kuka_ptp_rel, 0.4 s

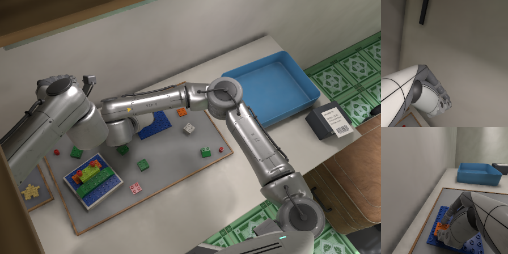R joints 88 29 -82 80 -127 111 -8, 697 -104 48, 56 -8 -82, -12 -99 1, 5, tips 16 37 133, 18 67 134, 7 49 67, -11 47 60. L joints 132 58 -107 102 -112 60 -28, 697 83 378, 63 -53 -57, -64 -77 0, 0, tips 17 -43 133, 18 -56 135, 7 -47 74, -11 -45 66. Torso joints 550. Camera 160 162 1065, 33 -35 -88, -56 -82 12

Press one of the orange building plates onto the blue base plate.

R: PTP_REL {A1 -0.22, A2 -0.02, A3 -0.41, A4 -2.06, A5 2.74, A6 -1.23, A7 -0.07}
R: GRIP(0.0)
R: SET_thumb({thumb_x -0.5, thumb_y -1.5, thumb_z 0.5})
R: SET_index({index_x -0.5, index_y 1.5, index_z 0.5})
L: PTP_REL {A1 -0.18, A2 -0.07, A3 -0.08, A4 0.32, A5 -0.43, A6 0.01, A7 0.54}
SET_torso({t1 3.3})
